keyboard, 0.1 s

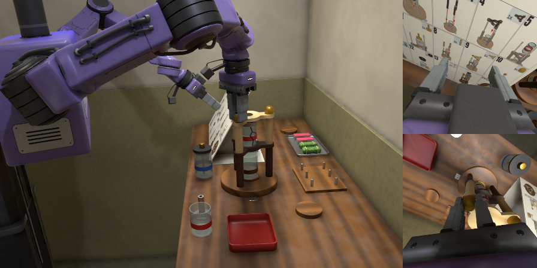R 80 301 908, 0 100 0, -60 0 80, 23. L 19 354 1236, 69 71 17, 24 0 -97, 80. Camera 541, -2 36 93, 100 7 0

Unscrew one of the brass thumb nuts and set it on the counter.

R> x11
